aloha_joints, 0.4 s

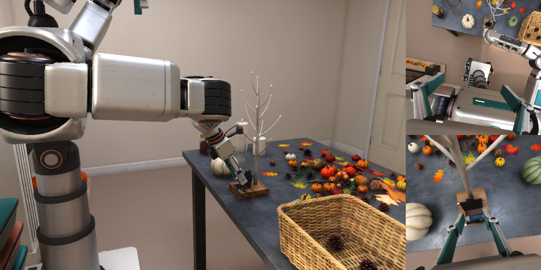R joints 83 -3 -109 75 -147 79 -112, 628 68 71, 50 1 -87, 3 -100 0, 49. L joints 148 28 -87 92 -96 150 -164, 310 145 652, 0 0 -100, 0 -100 0, 144. Torso joints 306. Camera 183 -908 528, 29 92 -27, 95 -30 -1
[2.585, 0.492, -1.514, 1.604, -1.679, 2.622, -2.859, 1.00, 1.457, -0.052, -1.909, 1.310, -2.557, 1.375, -1.962, 0.34, 0.306]

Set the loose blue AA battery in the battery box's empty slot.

[2.584, 0.492, -1.514, 1.604, -1.679, 2.622, -2.859, 1.00, 1.441, -0.057, -1.911, 1.280, -2.557, 1.356, -1.970, 0.30, 0.306]
